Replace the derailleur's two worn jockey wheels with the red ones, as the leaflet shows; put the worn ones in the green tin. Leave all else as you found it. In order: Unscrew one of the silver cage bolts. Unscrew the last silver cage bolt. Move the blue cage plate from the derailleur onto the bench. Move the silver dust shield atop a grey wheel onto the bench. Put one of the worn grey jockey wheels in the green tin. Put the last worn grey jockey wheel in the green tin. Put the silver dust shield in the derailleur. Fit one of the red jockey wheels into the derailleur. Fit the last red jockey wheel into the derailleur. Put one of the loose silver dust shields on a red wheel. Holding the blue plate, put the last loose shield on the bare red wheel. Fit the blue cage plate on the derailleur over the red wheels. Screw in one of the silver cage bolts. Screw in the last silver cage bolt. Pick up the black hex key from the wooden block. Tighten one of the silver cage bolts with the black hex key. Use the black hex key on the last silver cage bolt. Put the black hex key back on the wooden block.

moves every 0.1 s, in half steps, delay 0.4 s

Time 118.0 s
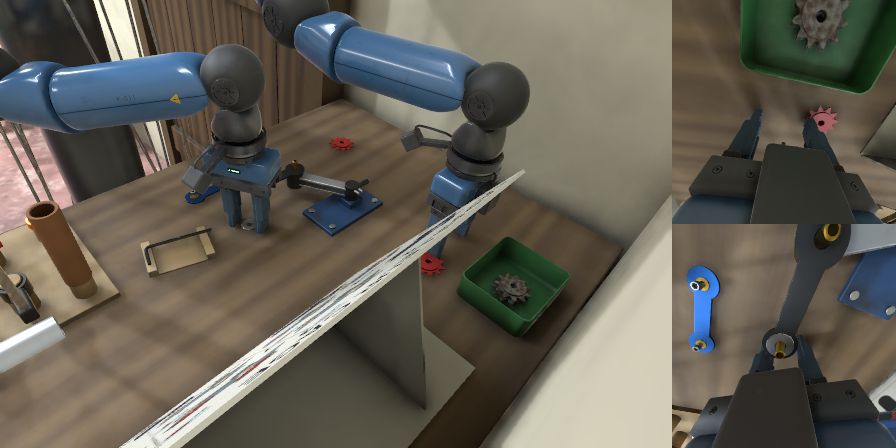C543 R470614372500600500596500473033e391564378 L545610365500600499428499430060e485550418

L490490484
R500504500500500500500 L498496496
hold
hold
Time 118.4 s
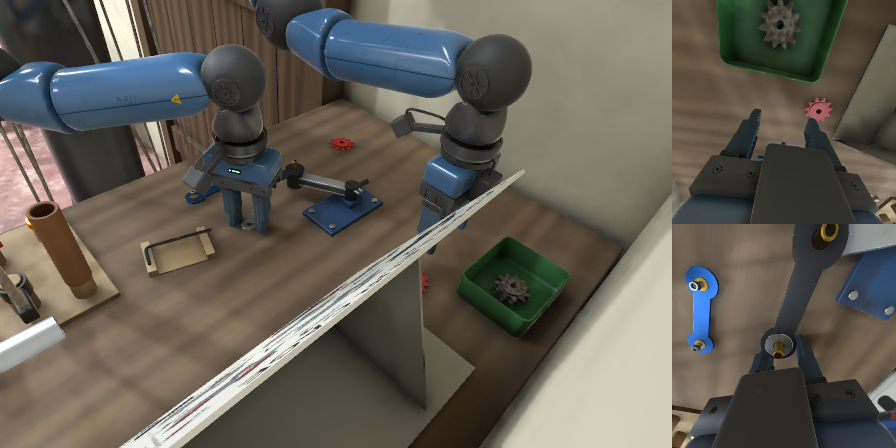C543 R470614371500600500596500473034e391564378 L539601356500600500428500431064e483549413

hold
R500504500500500500466 L500500497497520500500
L497500495496544502500
L495500493493564502500
L495500493492576501500
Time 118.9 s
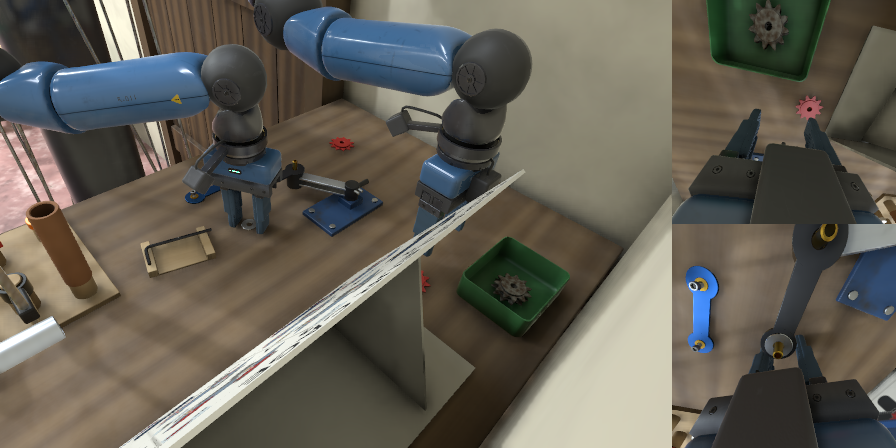C543 R470614371500600500596500472034e391564378 L538600355500600500428500430064e483549413

L493502492490582500500
L495502491488584499500
L495500491488582496500
L493500489488578496500
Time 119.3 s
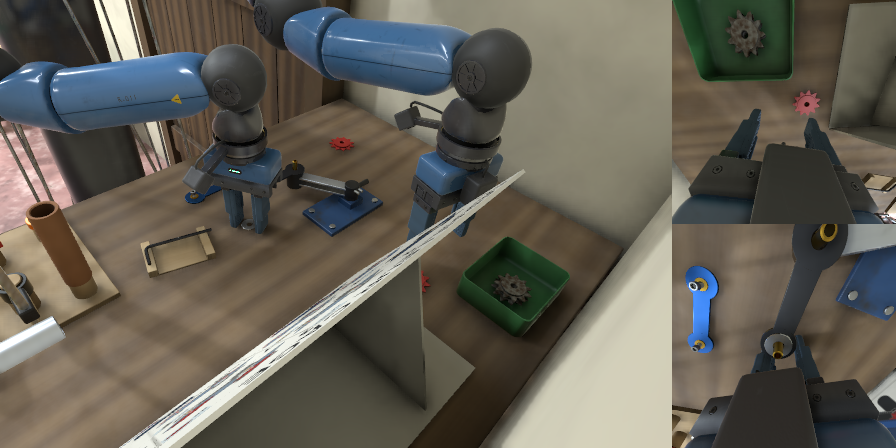C543 R470614372500600500596500472023e391564378 L537600354498600496408497462064e483549414

L485500480490572500500
L478500473490566503500
L474498472492558504500
L476500476495546503500
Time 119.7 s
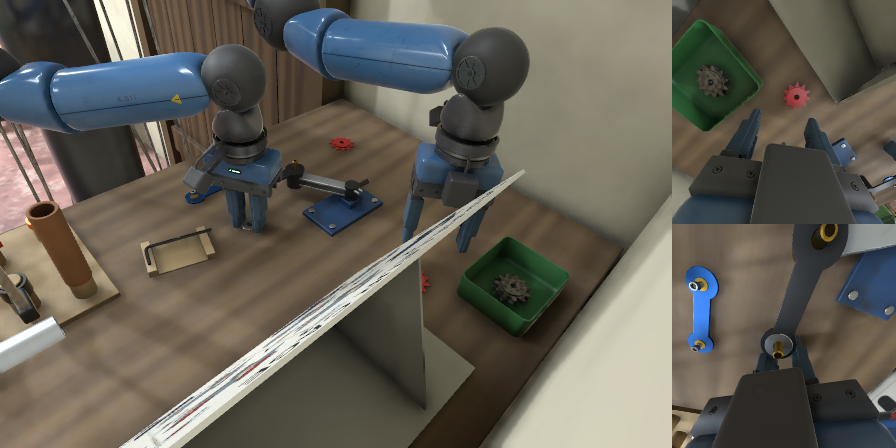C543 R470614371500600500596500472023e391564378 L535600352496599489403498524064e482550415

L487500484496526502500
hold
L500500500500500500500
hold
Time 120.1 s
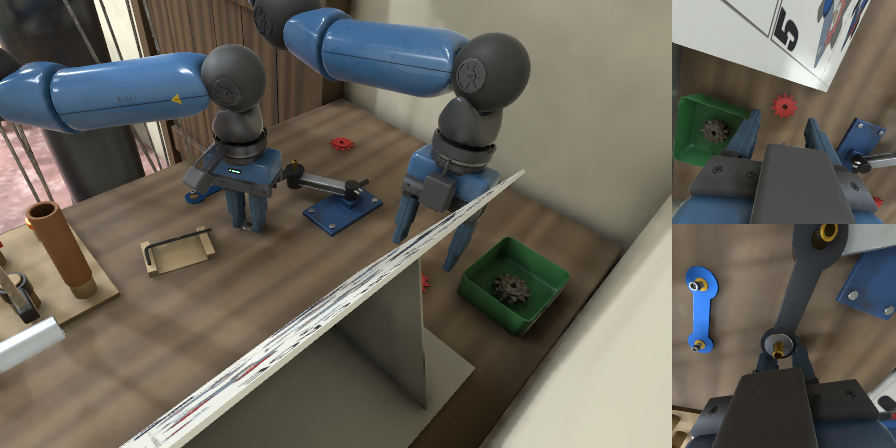C543 R470614371500600500596500472023e391564378 L530600346488598487425500567064e483548412

hold
L500520500500500500496
L500542500
L502550501
L502544501
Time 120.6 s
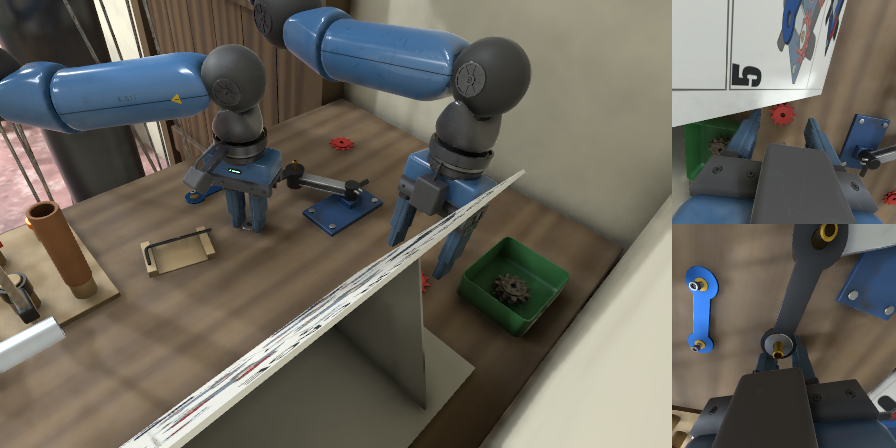C543 R470614371500600500596500472023e391564378 L529600345486598487431500572064e483548412

L500534500
L500526500
L500514500
hold
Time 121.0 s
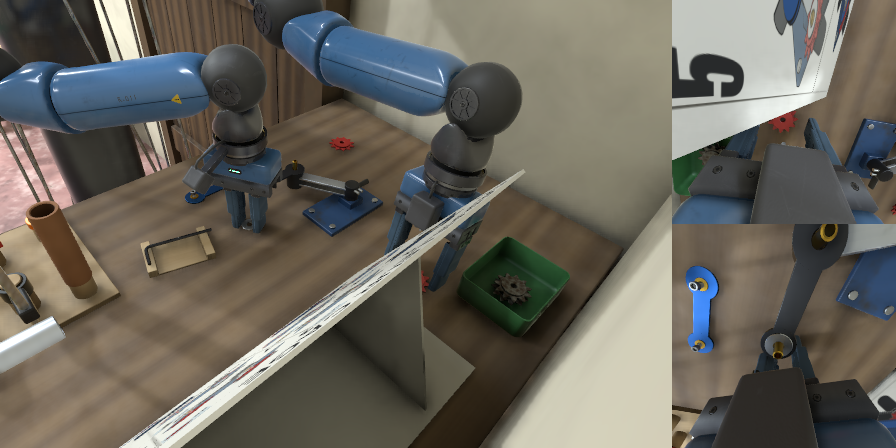C543 R470614371500600500596500472023e391564378 L529608345486598487431500572060e483548412

hold
L500500500500500500460
L500500500500500500460
L500500500500500500460
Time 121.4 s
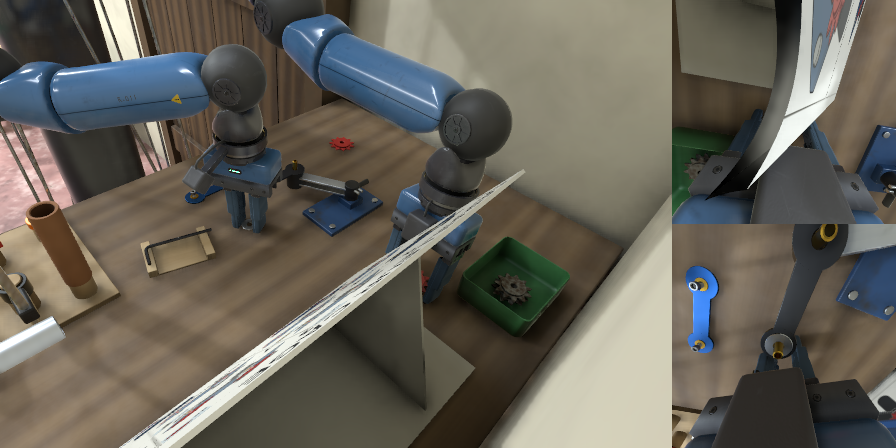C543 R470614371500600500596500472023e391564378 L529613345486598487431500572060e483548412

hold
L500500500500500500460
L500500500502500501490
L501500498500500500490
L501500498500500500490
hold
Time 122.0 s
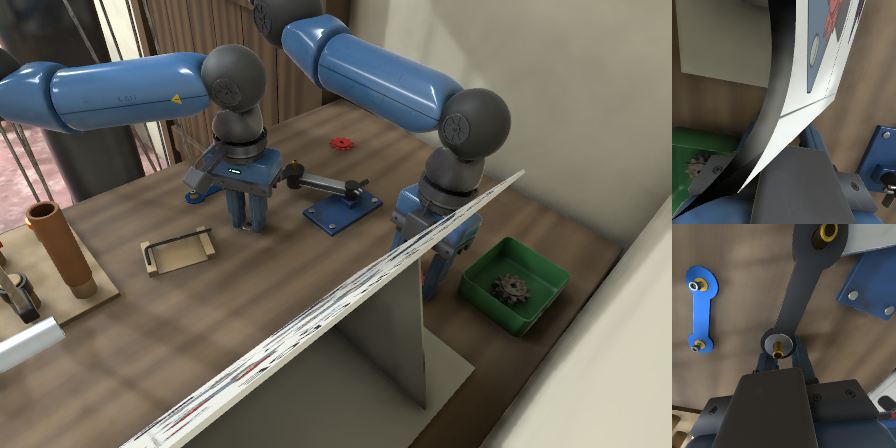C543 R470614371500600500596500472023e391564378 L529613345487598487431500572048e483548412

hold
hold
hold
R500500500 L502496501
R500488500e500486500 L502484501e499486502
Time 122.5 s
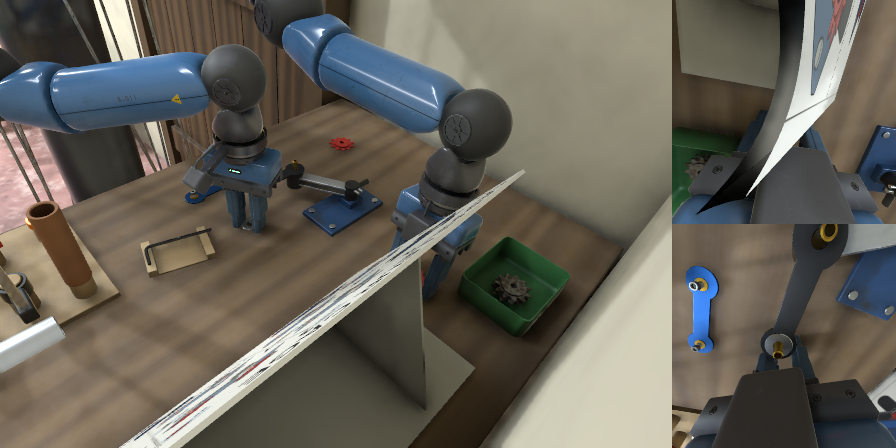C543 R470614371500600500596500472023e391564378 L529613345486598487431500572048e483548411

R500470500e500468500 L500470500e500468500
R500454500e500458500 L498456499e500458500
R499446502e503458500 L497446500e499460502
R500452500e501460498 L499452502e499462502
R500460500e500460500 L500460500e500462500
R500462500e500460500 L500464500e500460500
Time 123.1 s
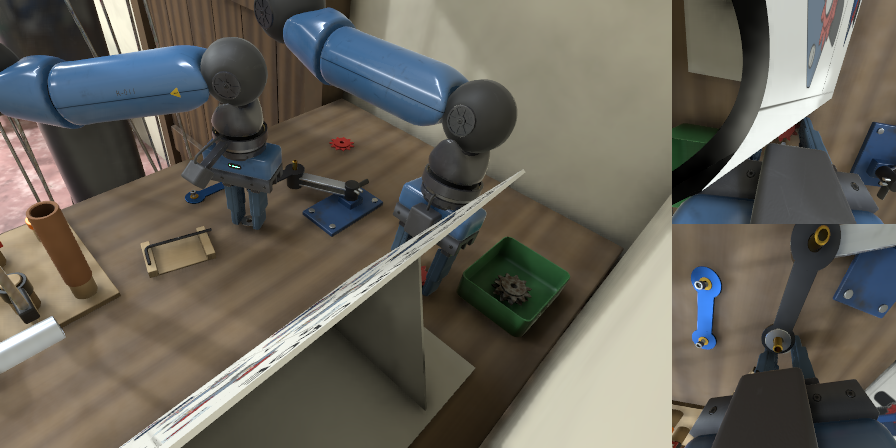C543 R470609371500600500596500473023e391558378 L530608345486598487431500572048e483542411

R500462500e500460500 L500462500e500460500
R500462500e500460500 L500462500e500460500
R497470500e498460499 L500468500e500460500
R499484502e498472499 L500482500e500470500
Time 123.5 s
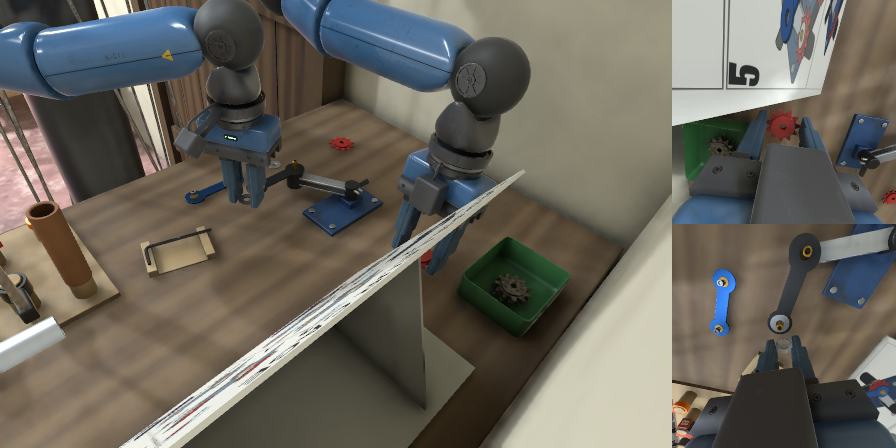C543 R470599371500600500596500472023e391549378 L529598345486598487431500572048e483533412

R500496500
hold
hold
hold
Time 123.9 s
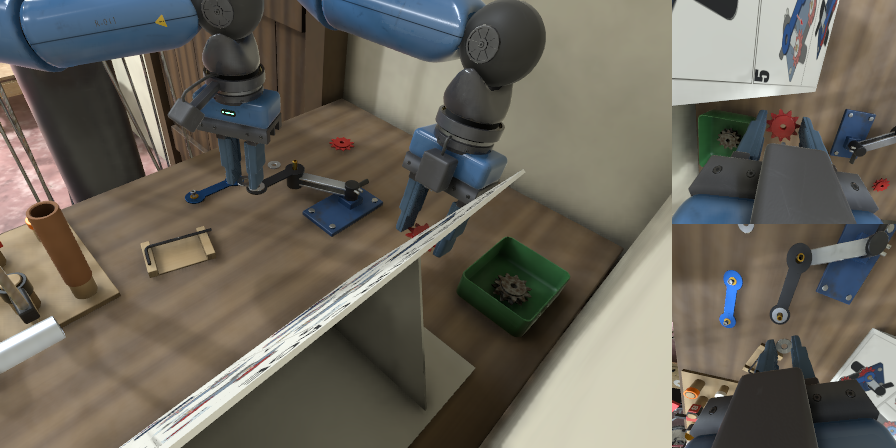C543 R470591371500600500596500472023e391541378 L529590345486598487431500572048e483525411

L493500525501486498500
R500498503500504500500 L488498551503472500500
R504498508500520500500 L480498576504458498500
R509498517500542500500 L476498595506448499500
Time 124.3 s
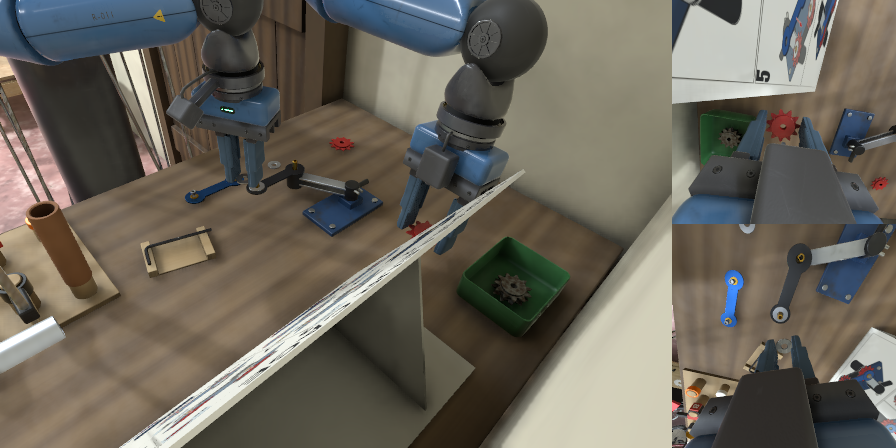C543 R470592371500600500596500472023e391541378 L529590345486598487431500572048e483525411

R516498525500564500500 L474500607506442499500
R522496530500580500500 L476500608504440498500
R524496531500588500500 L476500608504438498500
R524496531500590500500 L474500607501438498500
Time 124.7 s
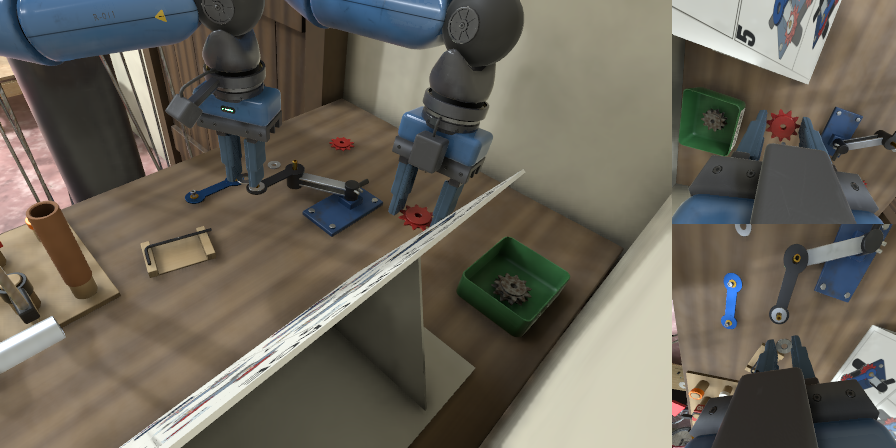C543 R471591372500600500592500462023e392541378 L526590358491599486415499552048e474535425

R522498533500590500500 L474500607501440498500
R522496533500590500500 L473500609501440498500
R522496533501592498500 L474500610498438499500
R524496531501592498500 L476500608497440498500
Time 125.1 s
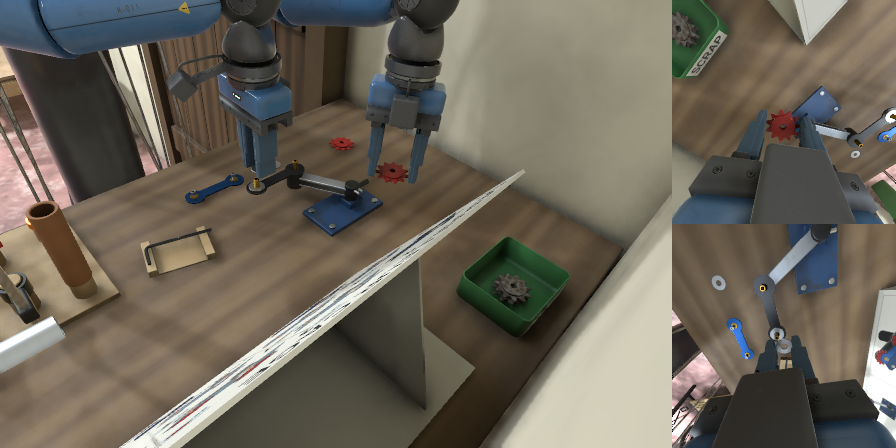C543 R476591379500600500553500415022e397539380 L521590382499599486400500509048e458543442

R524498531500590500500 L476500601497442498500
R522498530500586500500 L477500594496446499500
R517502524500570500500 L484500572500460500500
R512508517501550498500 L488500547502474501500
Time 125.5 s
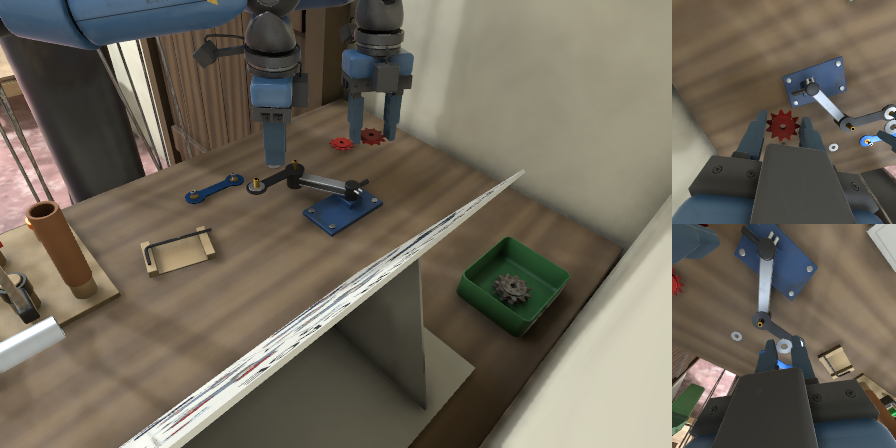C543 R481590386500600500486500401022e402537382 L516590406507599486407501463048e441544455

R508522509501528498500 L495500522502488501500
R503530502
R502518501 L500500500503500500500
hold
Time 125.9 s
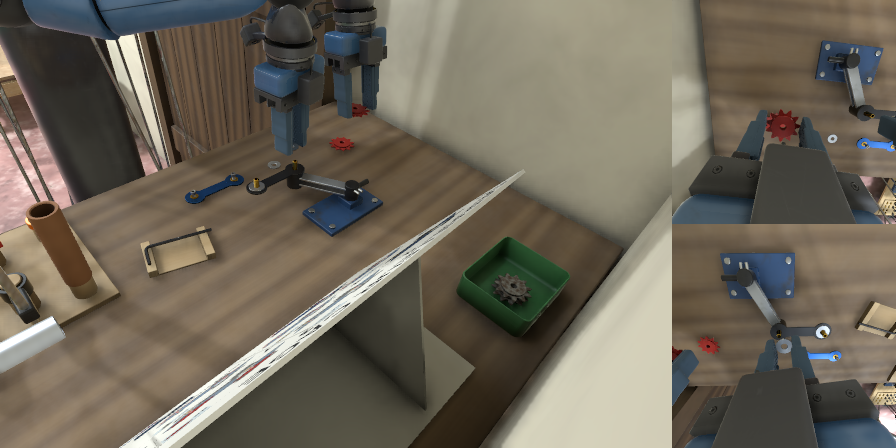C543 R486591392500600500434500425022e406535384 L511590424512598487426500433048e429543458

hold
hold
hold
hold
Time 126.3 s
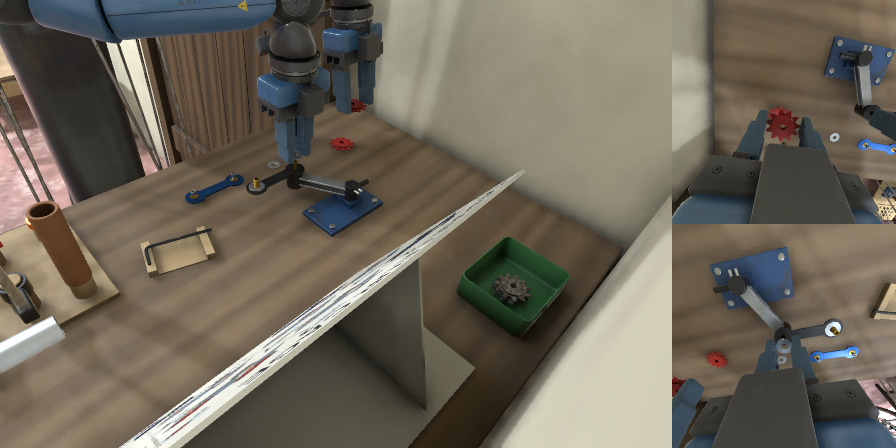C543 R487595393500600500428500431023e407535384 L511590426512599489428501430048e429543459

R498502499
R498504499
R500508497
R500510497
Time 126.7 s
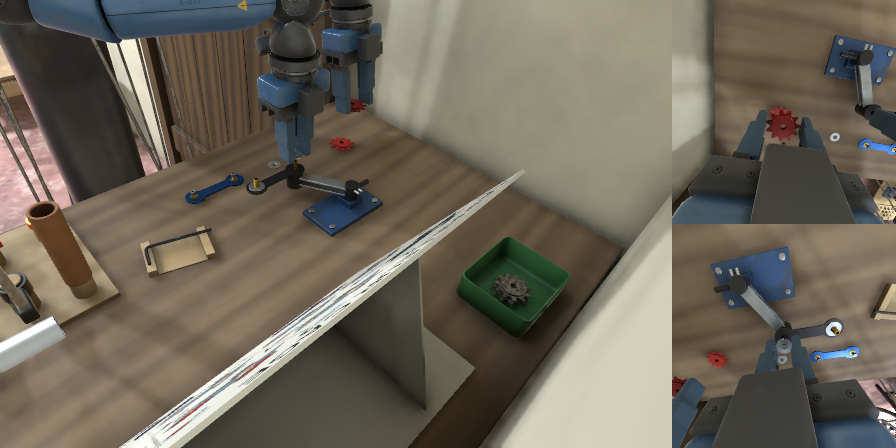C543 R486595393500600500428500431023e407535384 L511590426512599489428501431048e429543459

R500510500
R500510500
R500510500
R498510499
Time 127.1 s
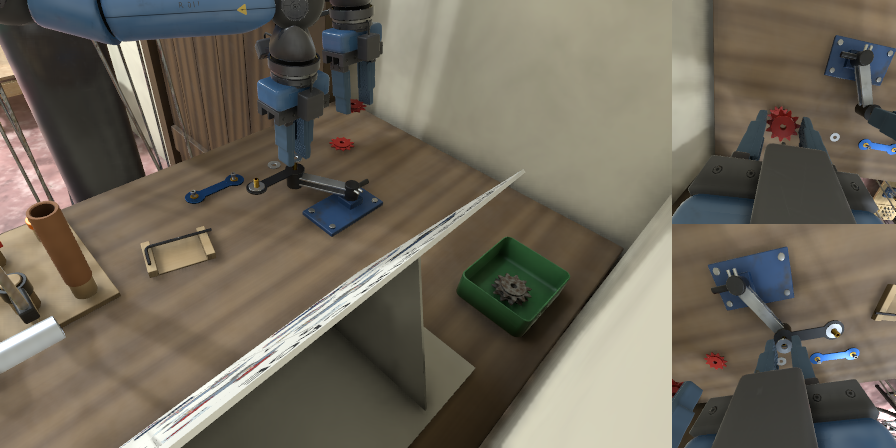C543 R486597393500600500428500431023e407535384 L511590426512599489428501431048e429543459

R498510499
R498512499
R498512499
hold
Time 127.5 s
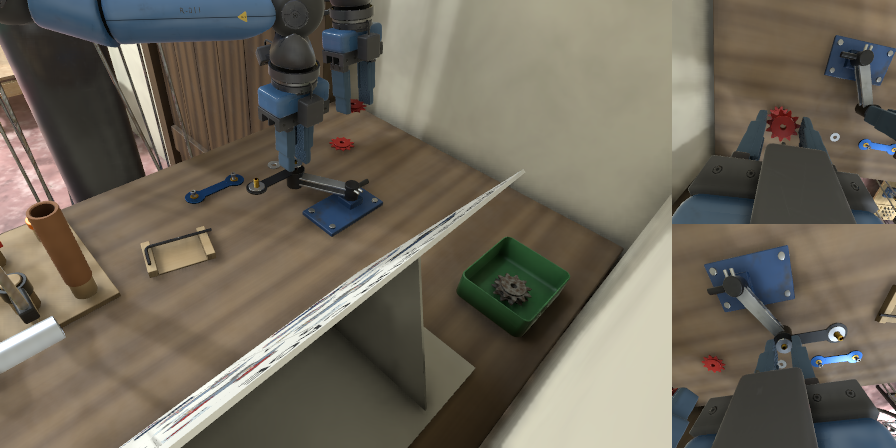C543 R486599393500600500428500431023e407535384 L511590426512599489428501431048e429543459

hold
R498502499500500500510
hold
hold
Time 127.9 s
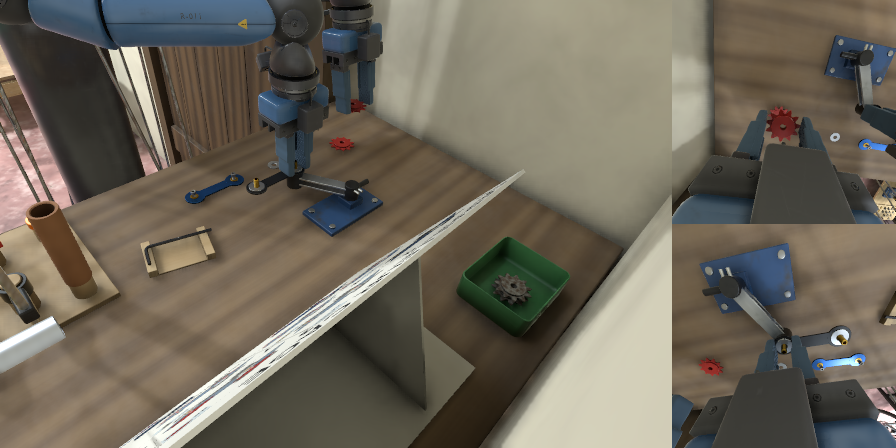C543 R486601393501600500428500431023e407535384 L511590426512599489428501431048e429543459

hold
R498502499
hold
R498498499
R498476499
R492454497 L498500496
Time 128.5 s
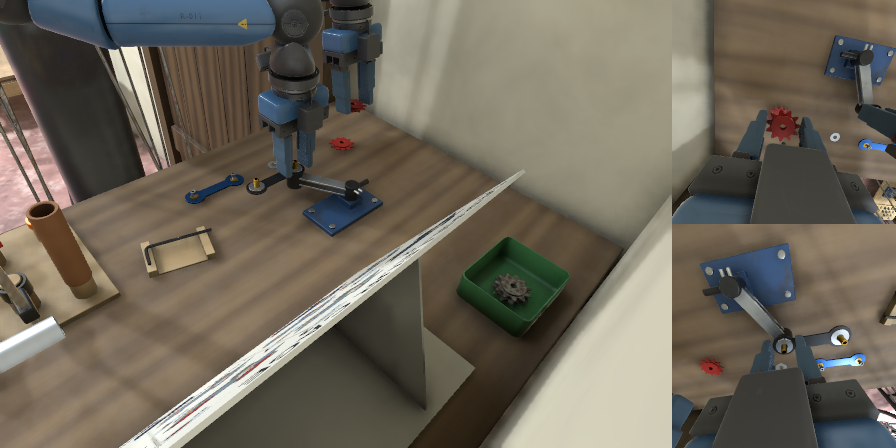C543 R486601393500600500428501431032e407535384 L511590426512599489428501431048e429543459

R465450483 L485498478
R434456464498500499500 L468498454498500499500
R413464452498502496500 L450498428
R404470447499502494500 L435496408497500500500
R401474445498502496500 L430496401
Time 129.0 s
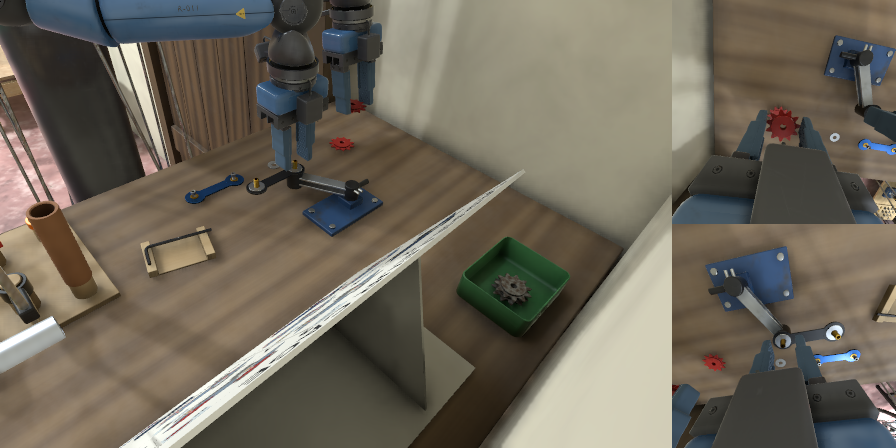C543 R485595392501600500428501431033e403537383 L510590425512599489428501430048e429543459

R403474446498500496500 L433500404496500499500
R404474447498500496500 L446506419
R404474447498502496500 L461512443
R406476448 L479520468
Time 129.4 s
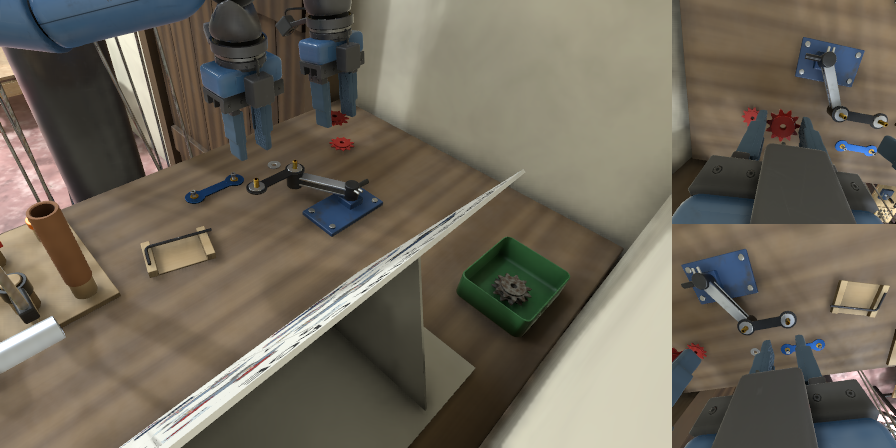C543 R466587382504600499427503431033e382543380 L499589408513598488428501430048e431543466

R414478455498500499500 L493528489
R435482466498500496500 L498520499
R457488477
R480494487
